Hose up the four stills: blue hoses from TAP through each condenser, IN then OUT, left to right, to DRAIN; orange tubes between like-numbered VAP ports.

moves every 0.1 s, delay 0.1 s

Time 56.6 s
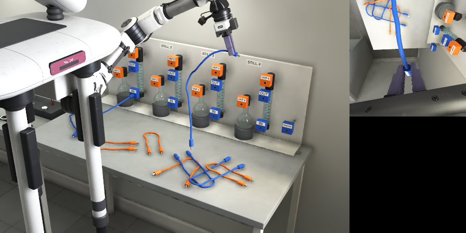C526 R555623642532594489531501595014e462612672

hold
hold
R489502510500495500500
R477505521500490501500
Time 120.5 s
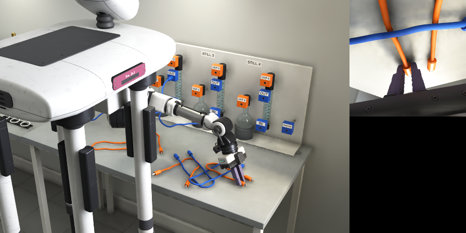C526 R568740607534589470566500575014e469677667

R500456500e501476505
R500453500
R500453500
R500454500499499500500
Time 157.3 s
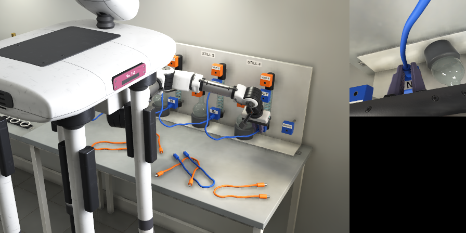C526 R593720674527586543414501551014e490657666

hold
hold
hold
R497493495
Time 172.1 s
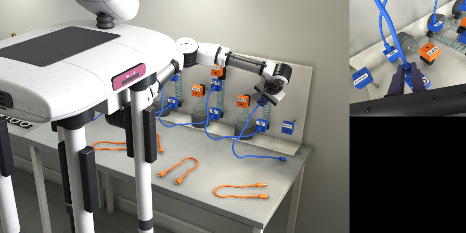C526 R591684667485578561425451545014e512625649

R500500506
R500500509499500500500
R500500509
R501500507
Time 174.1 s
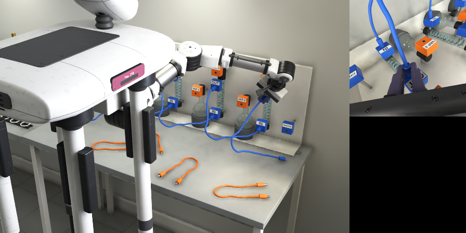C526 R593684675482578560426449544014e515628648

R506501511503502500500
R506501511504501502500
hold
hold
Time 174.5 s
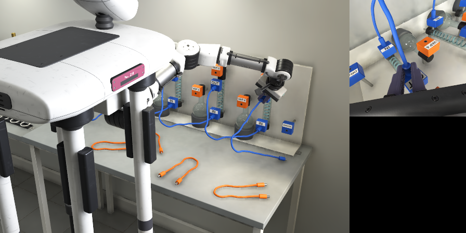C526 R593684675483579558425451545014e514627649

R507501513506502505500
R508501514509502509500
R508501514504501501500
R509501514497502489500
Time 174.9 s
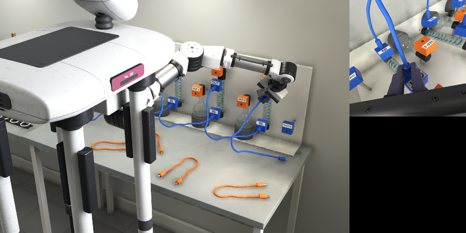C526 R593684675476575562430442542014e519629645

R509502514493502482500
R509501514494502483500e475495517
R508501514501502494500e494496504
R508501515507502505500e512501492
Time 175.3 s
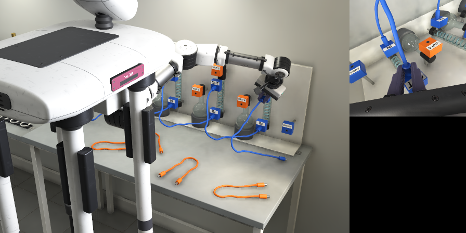C526 R593684674489583554422459547014e511628651

R508501514507501505500e513502491
R509501514505502501500
hold
hold
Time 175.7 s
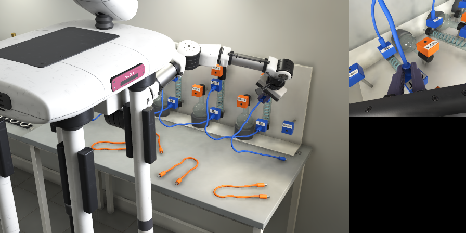C526 R593684675482579558426450545014e515628648

R504501507
R500501501
R499501499
hold
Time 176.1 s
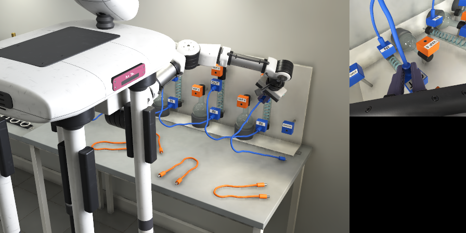C526 R593684675484578560425451545014e514627649

hold
hold
hold
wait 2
R499500499499500500518
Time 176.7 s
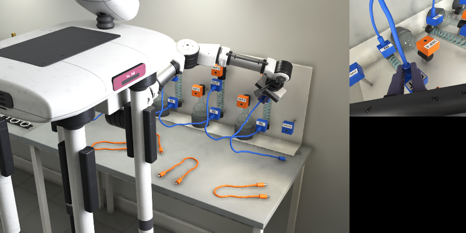C526 R593684675485578561425451545014e513627649

hold
hold
hold
hold
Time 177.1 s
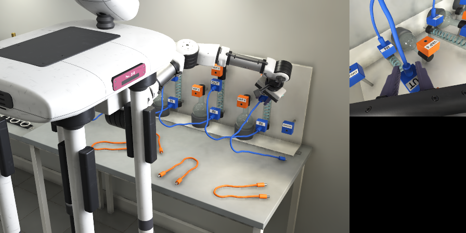C526 R593684674485579560425451545032e513627649

hold
R500498498
R501491490
R502484479
R504486466496503498500e501489495
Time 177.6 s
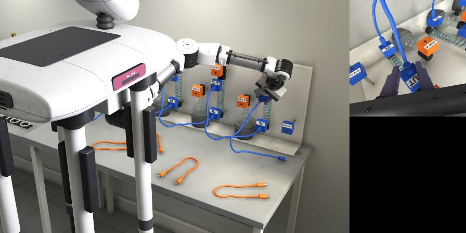C526 R593682671485579560425451545032e513626649

R507493457492506496500e498491498
R510506458489509494500e496500503
R514519464487511493500
R518530475485511494500
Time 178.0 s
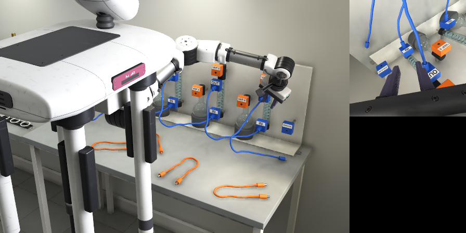C526 R597681654497586551428463558032e513623648

R520537486485511494500
R523543496485512494500e499531511
R525547503485512495500e502535508
R524549506486511496500e502539506
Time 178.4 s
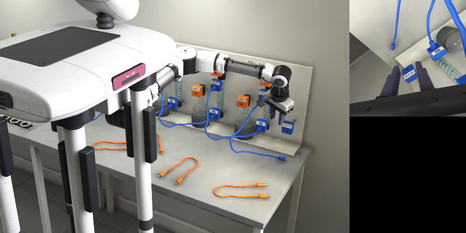C526 R606697649512595530437484576032e512634653

R521550506488509496500e504538503
R516549505491507497500e505535500
R511547504494505498500
R506540502
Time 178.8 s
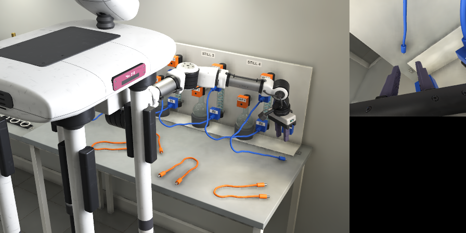C526 R614719652519597512447500585032e514650654

R502530501499501500500
R500516500
hold
hold
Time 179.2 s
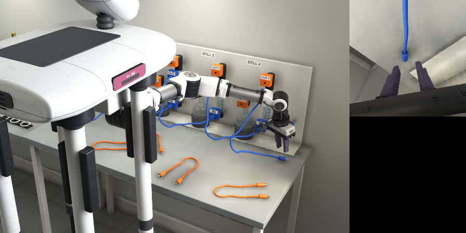C526 R615729652519598510448501585032e515659653

hold
R499507499498501503500e506501496
R498515497496502507500e513506490
R499520496495502508500e515511487
R499522496496502506500
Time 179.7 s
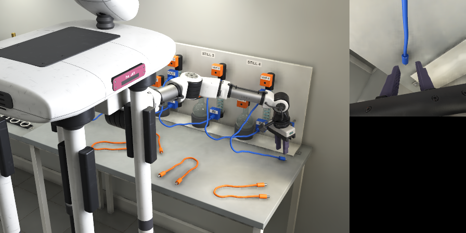C526 R615732651515599507449501586032e518660651

R499519498498502504500
R499512499
R499506499
R500502500
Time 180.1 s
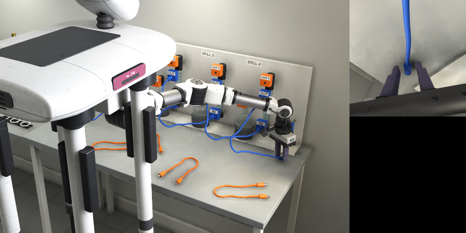C526 R615740650508600503451501587032e521665647

hold
R500500501500500500468
hold
hold
hold
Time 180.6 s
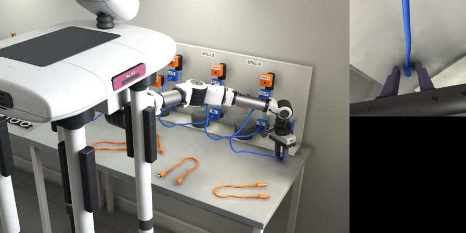C526 R615741650508600503451501587031e521665647

hold
hold
hold
hold
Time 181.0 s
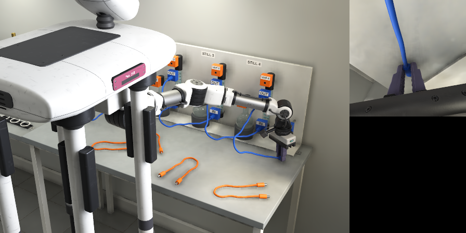C526 R615741650508600503451501587014e521665647

hold
hold
hold
hold
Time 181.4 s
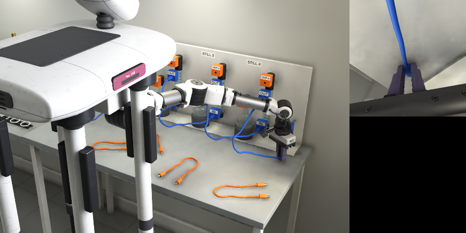C526 R615741650508600503451501587014e521665647

R500488499500499499500
R499476498501497498500
R497469496503492495500e490479512
R496468492505487493500
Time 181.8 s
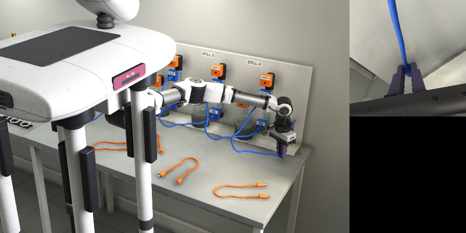C526 R614736650510599504449501586014e520663649

R495471491506485491500
R495477491507484491500
R496480492508484492500
R498481494508484492500e498483501
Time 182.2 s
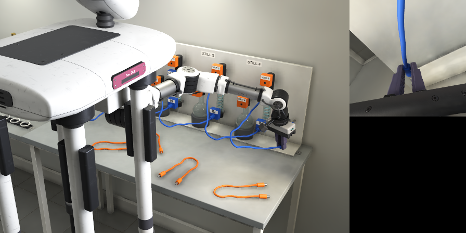C526 R612723647520597516432501574014e514654654

R501482500508485493500e503482497
R504483506508485494500
R508488513507489496500
R511495518504494497500
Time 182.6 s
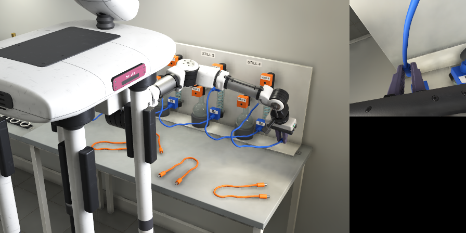C526 R613715646524591533417501556014e514647653

R508499514502497498500
hold
hold
hold
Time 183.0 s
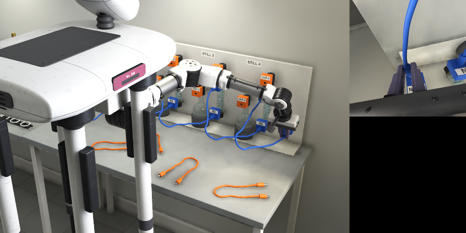C526 R616714651524589538414502551014e516647652

hold
R500500505
R500500510500500501500
R500500510
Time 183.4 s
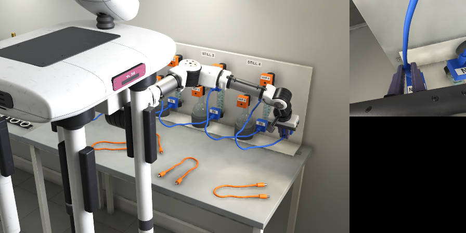C526 R616714652524589538414501551014e516647652

R501500508
R502500506
R502500505
R502500504
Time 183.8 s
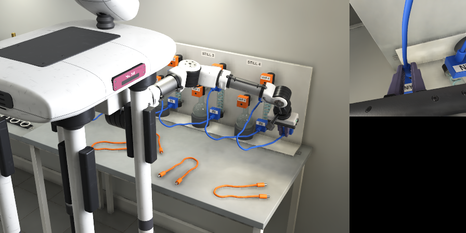C526 R616714656523590538414501551014e515648653

R503500504e502496498
R503500506e503498498
R504500507
hold
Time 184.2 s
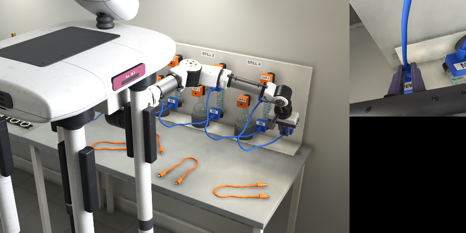C526 R617714657523590538414501551014e516647652

hold
hold
R503500506
R505500508
R507501512503500502500
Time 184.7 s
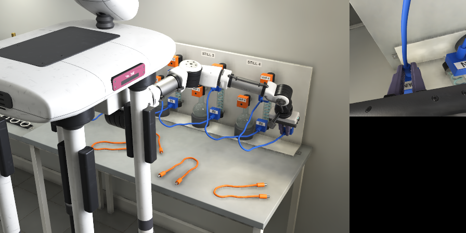C526 R617714658523590537414500551014e516648652

R508501514504500503500
R508501513500500496500
R507501511496500489500
R506501511499501493500
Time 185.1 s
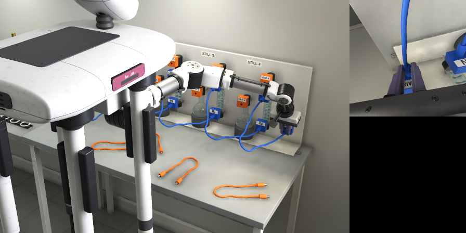C526 R618714659522591536414501551014e518648650

R506501511503501500500
R506500511504500502500
hold
hold
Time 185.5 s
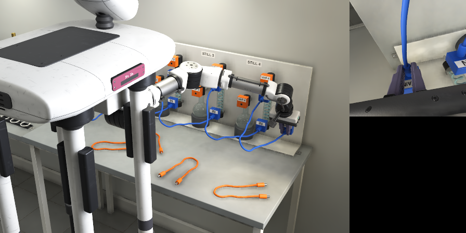C526 R618714659522591536414500551014e517649651

R503500505e498497501
R500501500e496493502
R499500499e497496502
R499500499
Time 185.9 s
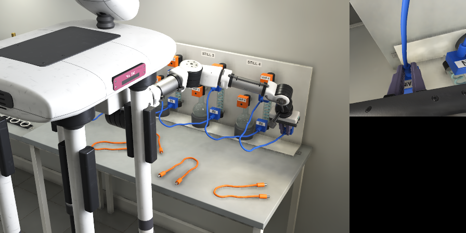C526 R618714659523590537414501551014e517647652

hold
hold
R499500499500500500518
hold
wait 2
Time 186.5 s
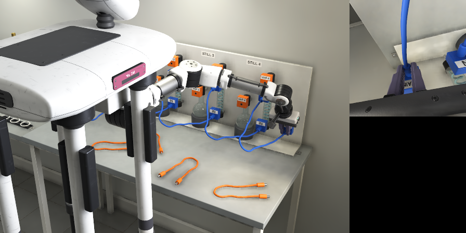C526 R618714659524589538414501552017e516647652

hold
hold
R498495497
R494485491
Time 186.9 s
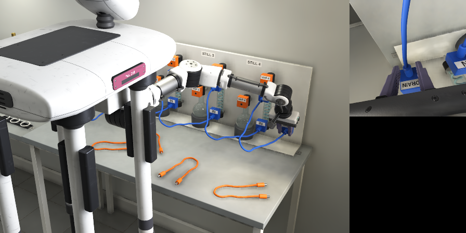C526 R618714659524590538414501551032e516647652

R488479480500502500500
R482480469500507500500e485483508
R478487461500512500500e483484509
R475497455500516500500e484491509
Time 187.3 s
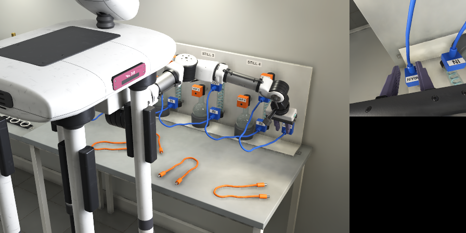C526 R612706648527589536418501558032e512642654

R475504450500518501500e486495508
R476507449500519501500e490499506
R478509448499519500500e493499504
R478510447499519500500e497501502
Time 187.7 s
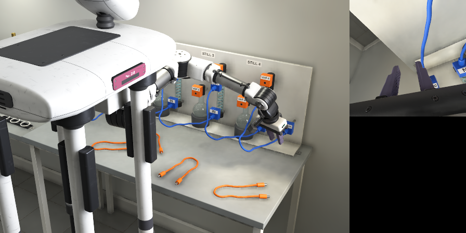C526 R601707627535589528436501577032e506639657

R478509448500520500500e500501500
R477510448500520501500e503503499
R478511449500519501500e506505498
R479513451499519500500e508506496
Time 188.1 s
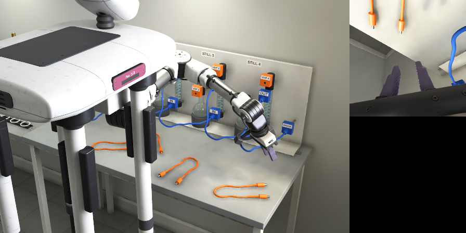C526 R592712604542589517462500592032e506640658

R482520458499519500500e508510496
R487529469500519500500e507516497
R492533481500518500500e502519501
R496532491500514500500e499517503
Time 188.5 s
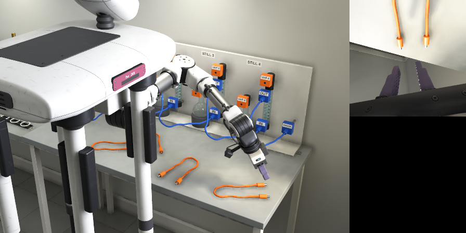C526 R585722587545589505489500599032e510644656

R499523498500509500500
R500511500
hold
hold
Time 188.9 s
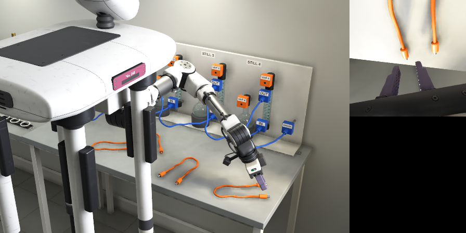C526 R585730586545589500501500600032e509650657

hold
R500509499499502501500
R501518498499503501500
R501523498500503500500
R501523499500503500500e502512499
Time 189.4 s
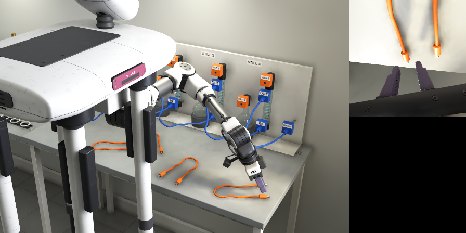C526 R585734586544590498503501600032e509652657

R500519499
R500513500
R500507500
hold
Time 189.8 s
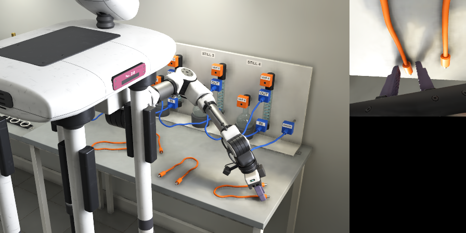C526 R585742586544590497505501600032e510657656

hold
R499502500500500500468
hold
hold
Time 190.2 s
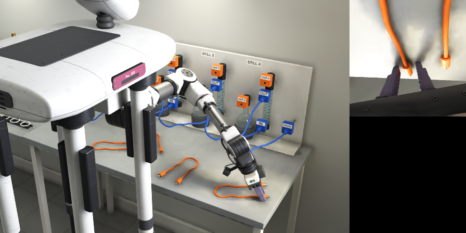C526 R585742586545589497506501600032e510658656

hold
hold
hold
hold
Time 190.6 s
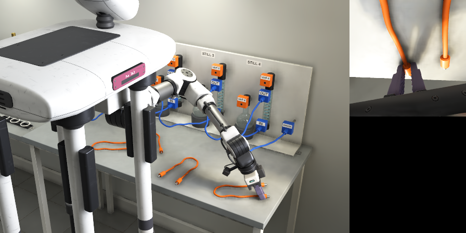C526 R585742586545589497505500600014e510658656

hold
R501486501500499501500
R501470503501498502500
R500456510502495503500e498465500
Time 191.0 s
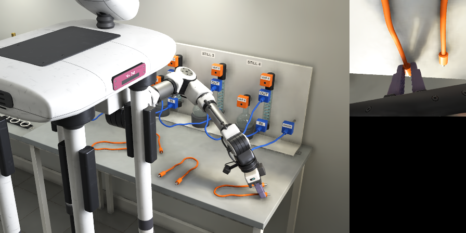C526 R585738586544590498504501600014e510656656

R499450516503491505500e496458500
R500449523505487507500e497460497
R500452527506485509500e498462494
R500453529506484510500e498464493
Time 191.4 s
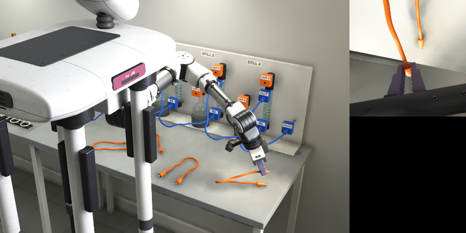C526 R585717594536593509490495599014e509641656

R500453530505483510500e498467492
R500453531505483509500e497473493
R500453533506483507500e498487496
R499455536507483506500e497488497
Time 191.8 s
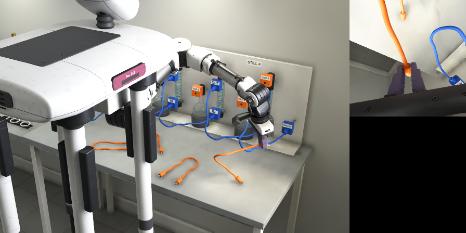C526 R584696607519596522467485593014e507627653

R499456538508483505500
R500457540509483504500
R500459541510484503500
R500461542511484502500e496476489
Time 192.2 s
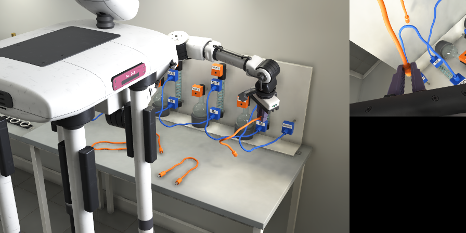C526 R584677624505593536446472580014e505619651

R499463543512485501500e499484492
R499465543513485501500e502495496
R500470543514486500500e503494494
R504480544513488500500e504493493
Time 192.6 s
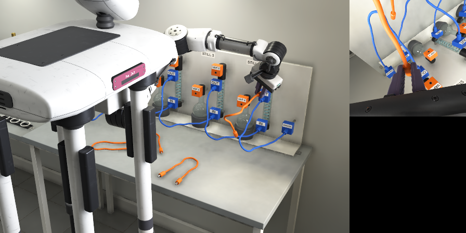C526 R583661642493585552431459559014e505613648

R508491543511491501500e507498494
R512507537506495501500
R514519530
R514522524
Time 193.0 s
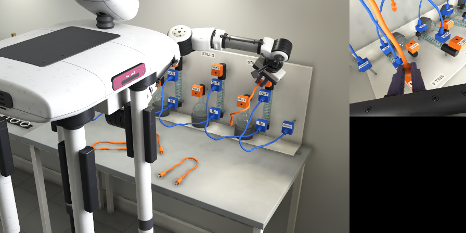C526 R587660660485578561425451545014e508613646

R511518518
R506510509
hold
R500500500
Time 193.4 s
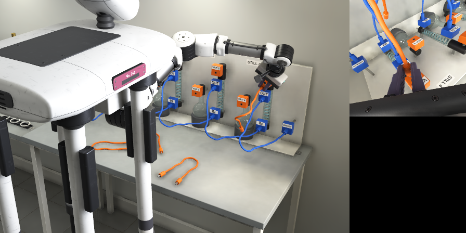C526 R591666666486578561425451545014e510619648

hold
hold
hold
R500500505
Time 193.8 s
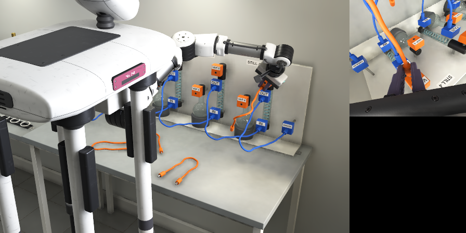C526 R591666666486578561425451545014e510619648

R500500510
R500500510
R501500508e500498499
R502500506
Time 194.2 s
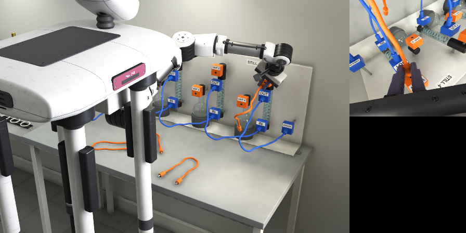C526 R591666670486578561425451545014e510619648

R502500504
R502500504
R503500505
R504500506
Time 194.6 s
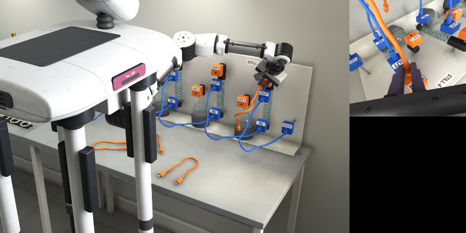C526 R591666672486578561425451545014e510619648

R504500507501500500500
R504500507
hold
hold
